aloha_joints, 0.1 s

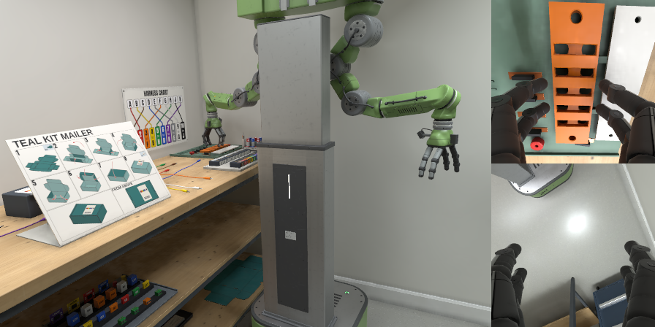R joints 98 -44 66 77 137 123 67, 40 -478 37, 0 0 -100, 89 -46 0, 126, tips 18 -74 147, 18 74 147, -18 74 147, -18 -74 147. L joints 71 11 44 39 39 -116 63, 241 672 48, 0 0 -100, 9 -100 0, 64, tips 18 40 147, 18 -40 146, -18 -40 147, -18 40 146. Torso joints 814. Base. Camera -1335 -569 370, 82 54 -22, 54 -84 -5
[1.244, 0.200, 0.774, 0.682, 0.681, -2.033, 1.094, 0.51, 0.018, 0.040, 0.147, 0.018, -0.040, 0.146, -0.018, -0.040, 0.147, -0.018, 0.040, 0.146, 1.714, -0.775, 1.153, 1.348, 2.399, 2.143, 1.168, 1.00, 0.018, -0.074, 0.147, 0.018, 0.074, 0.147, -0.018, 0.074, 0.147, -0.018, -0.074, 0.147, 0.814, 0.000, 0.000, 0.000]

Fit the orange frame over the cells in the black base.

[1.244, 0.210, 0.738, 0.678, 0.656, -1.985, 1.069, 0.51, 0.018, 0.040, 0.147, 0.018, -0.041, 0.146, -0.018, -0.039, 0.147, -0.018, 0.040, 0.146, 1.714, -0.775, 1.153, 1.348, 2.399, 2.142, 1.168, 1.00, 0.018, -0.074, 0.147, 0.018, 0.074, 0.147, -0.018, 0.074, 0.147, -0.018, -0.074, 0.147, 0.814, 0.000, 0.000, 0.000]
